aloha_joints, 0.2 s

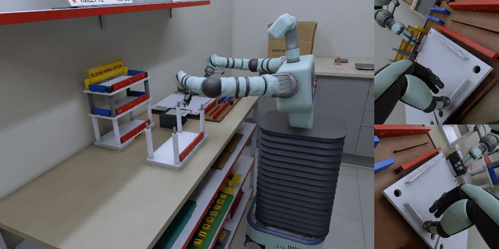R joints 74 51 -48 80 121 -80 -34, 602 -137 957, 24 0 -97, 0 100 0, 16, tips 13 25 104, 18 53 105, 4 54 105. L joints 90 58 -77 80 136 -62 -47, 602 140 957, 24 0 -97, 0 100 0, 16, tips 13 -25 105, 18 -53 105, 3 -54 106. Torso joints 212. Base. Camera -91 1512 1507, 41 -82 -40, -90 -43 -5
[1.572, 1.016, -1.340, 1.398, 2.374, -1.078, -0.816, 0.20, 0.013, -0.025, 0.105, 0.018, -0.053, 0.105, 0.003, -0.054, 0.106, 1.295, 0.885, -0.834, 1.395, 2.108, -1.404, -0.588, 0.20, 0.013, 0.025, 0.104, 0.018, 0.053, 0.105, 0.004, 0.054, 0.105, 0.212, 0.000, 0.000, 0.000]

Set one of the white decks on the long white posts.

[1.554, 1.010, -1.338, 1.393, 2.363, -1.067, -0.829, 0.19, 0.013, -0.025, 0.105, 0.018, -0.053, 0.105, 0.003, -0.054, 0.106, 1.276, 0.878, -0.832, 1.395, 2.096, -1.389, -0.601, 0.20, 0.013, 0.025, 0.104, 0.018, 0.054, 0.105, 0.004, 0.054, 0.105, 0.212, 0.000, 0.000, 0.000]
